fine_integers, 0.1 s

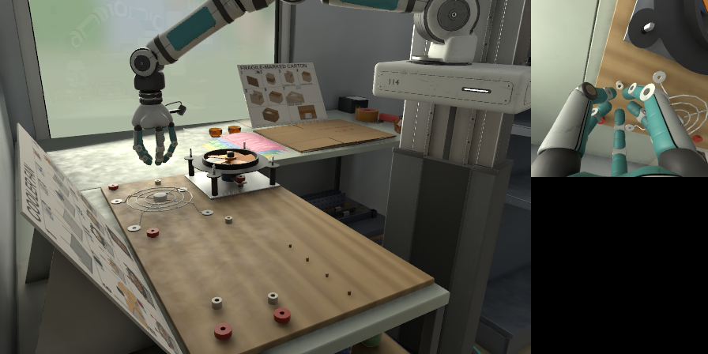R 516 -541 908, 0 0 -100, 76 65 0, 26, tips 0 -21 147, 20 -6 147, 12 17 147, -12 17 147, -20 -7 146. Base. Camera 1072 445 1243, -66 -67 -33, -71 70 1
51586,-54148,90835,-13078,-28512,-18,2622,0,-2110,14664,1966,-613,14660,1214,1718,14685,-1240,1718,14665,-1982,-654,14645,0,0,0

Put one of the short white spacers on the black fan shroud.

51609,-54197,90289,-13089,-28524,-7,2606,0,-2062,14612,2003,-613,14676,1187,1739,14699,-1209,1716,14708,-1987,-691,14685,-3,2,0
